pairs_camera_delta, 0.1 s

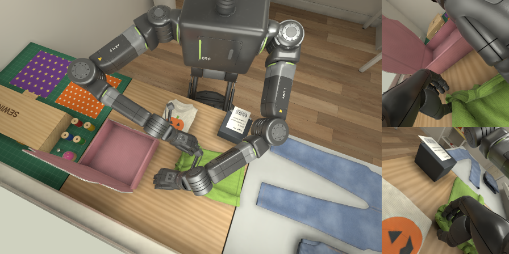R -16 79 779, -1 37 93, 97 23 -8, 30, tips 15 25 124, 21 69 125, 4 69 125, -12 70 122, -27 72 109. L -96 219 723, -13 46 88, 96 27 0, 29, tips 15 -25 125, 21 -69 125, 4 -69 125, -13 -70 122, -27 -72 109. Base. Camera 779, -1 -37 -93

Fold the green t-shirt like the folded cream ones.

R: position x=-8 y=-3 z=-4 rotation rx=+0.6 ry=-2.7 rz=+1.1 grip=+8 thumb thumb_x=+0 thumb_y=-4 thumb_z=+0 index index_x=+0 index_y=+4 index_z=+0 middle middle_x=+0 middle_y=+4 middle_z=+0 ring ring_x=+0 ring_y=+4 ring_z=+0 little little_x=+0 little_y=+3 little_z=+0 | L: position x=-11 y=-5 z=-1 rotation rx=+0.6 ry=-2.7 rz=+1.1 grip=+7 thumb thumb_x=+0 thumb_y=+3 thumb_z=+0 index index_x=+0 index_y=-3 index_z=+0 middle middle_x=+0 middle_y=-3 middle_z=+0 ring ring_x=+0 ring_y=-3 ring_z=+0 little little_x=+0 little_y=-3 little_z=+0 | base forward=+0 left=+0 turn_left=+0.0
